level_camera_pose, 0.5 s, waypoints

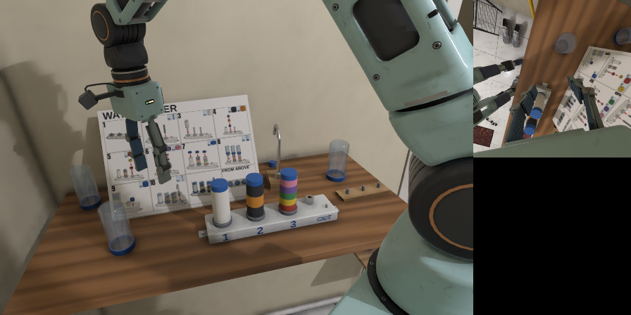R -198 302 544, 1 100 0, -75 1 67, 76. Base. Camera 1367, -2 47 88, 100 5 0
R450576386501600500425501567076 B500500500

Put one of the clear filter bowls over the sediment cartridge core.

R425582381500600500425500567076
